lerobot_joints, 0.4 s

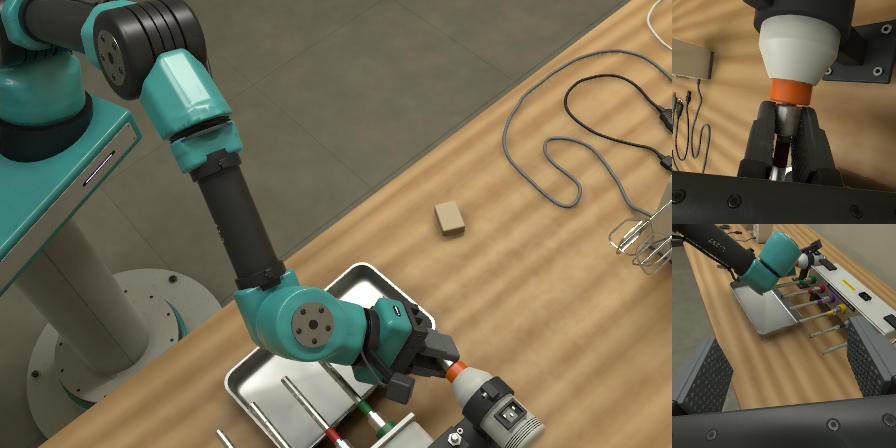R joints 22 3 121 84 51 30, 486 -303 289, 74 64 -21, 68 -67 31, 94. L joints -19 68 70 -98 53 50, 889 18 94, 73 43 -54, -22 -61 -77, 17. Camera 1069 -340 978, -37 43 -82, 85 51 -11
{"right_j1.pos": 22.5, "right_j2.pos": 3.2, "right_j3.pos": 120.9, "right_j4.pos": 84.0, "right_j5.pos": 51.0, "right_j6.pos": 30.0, "right_grip.pos": 100, "left_j1.pos": -19.4, "left_j2.pos": 67.6, "left_j3.pos": 69.9, "left_j4.pos": -98.4, "left_j5.pos": 53.2, "left_j6.pos": 50.2, "left_grip.pos": 18}

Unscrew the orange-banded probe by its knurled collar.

{"right_j1.pos": 22.5, "right_j2.pos": 3.2, "right_j3.pos": 120.8, "right_j4.pos": 84.0, "right_j5.pos": 51.0, "right_j6.pos": 30.0, "right_grip.pos": 100, "left_j1.pos": -19.1, "left_j2.pos": 65.4, "left_j3.pos": 69.4, "left_j4.pos": -85.5, "left_j5.pos": 43.9, "left_j6.pos": 47.0, "left_grip.pos": 0}
